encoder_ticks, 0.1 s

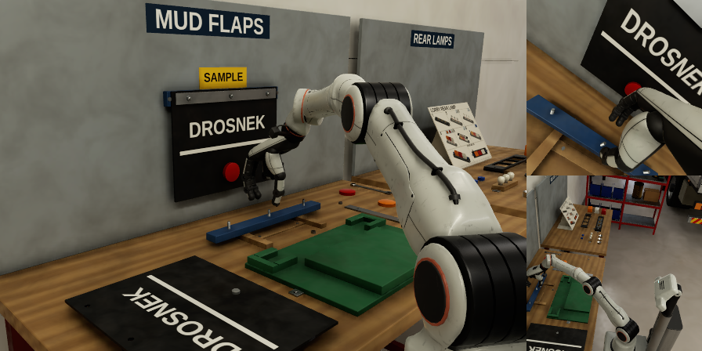R joints 35 57 43 10 60 -63, 792 -403 92, 1 -1 -100, 100 0 1, 60, tips 21 25 177, 34 107 178, 9 107 178, -14 57 94, -30 56 85. Torso joints 508. Base. Camera -114 525 460, 68 -69 -23, -71 -70 1
2450,2691,2534,2163,2733,1335,60,21,25,177,34,107,178,9,107,178,-14,57,94,-30,56,85,508,0,0,2048

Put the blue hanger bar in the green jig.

2453,2682,2575,2186,2701,1322,60,21,25,177,34,107,178,9,107,178,-14,58,94,-30,56,85,508,0,0,2048
